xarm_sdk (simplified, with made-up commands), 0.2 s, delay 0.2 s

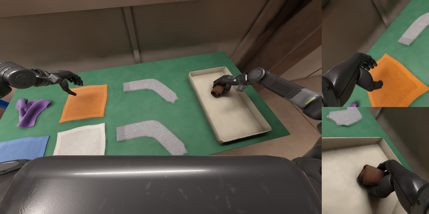R 501 -379 843, 0 1 -100, 75 66 0, 36, tips 15 21 124, 21 72 125, 4 72 125, -13 69 122, -27 72 110. L 420 439 963, 0 0 -100, -99 10 0, 50, tips 15 -14 124, 21 -79 125, 4 -79 125, -13 -80 122, -28 -82 109. Base. Head 0 60. Camera 64 0 1407, 48 0 -88, 0 -100 0
right.set_servo_cartesian([501.1, -378.8, 842.8, 179.8, -0.2, 131.0])
right.set_gripper_position(318)
right.move_thumb(15.1, 21.1, 124.1)
right.move_index(20.6, 71.8, 125.1)
right.move_middle(4.2, 72.1, 125.2)
right.move_ring(-12.5, 69.0, 121.8)
right.move_little(-27.5, 72.2, 109.9)
left.set_servo_cartesian([419.9, 438.7, 962.9, -180.0, 0.0, -95.8])
left.set_gripper_position(443)
left.move_thumb(15.2, -14.3, 124.4)
left.move_index(21.0, -79.3, 125.3)
left.move_middle(4.2, -79.3, 125.1)
left.move_ring(-12.6, -79.8, 122.0)
left.move_little(-27.6, -81.8, 109.2)
base.move(0.0, 0.0, 0.0)
head.move(0.0, 60.2)

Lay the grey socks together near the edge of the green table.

right.set_servo_cartesian([501.2, -378.7, 842.9, 179.8, -0.2, 131.0])
right.set_gripper_position(416)
right.move_thumb(15.0, 13.9, 124.1)
right.move_index(20.7, 79.1, 125.2)
right.move_middle(4.1, 79.1, 125.1)
right.move_ring(-12.5, 79.7, 121.8)
right.move_little(-27.6, 81.8, 109.0)
left.set_servo_cartesian([420.1, 438.8, 962.8, -180.0, 0.0, -95.8])
left.set_gripper_position(445)
left.move_thumb(15.4, -14.0, 124.4)
left.move_index(21.0, -78.8, 124.9)
left.move_middle(4.2, -79.2, 125.1)
left.move_ring(-12.6, -79.6, 122.0)
left.move_little(-27.8, -81.7, 109.4)
base.move(-0.1, -0.2, 0.0)
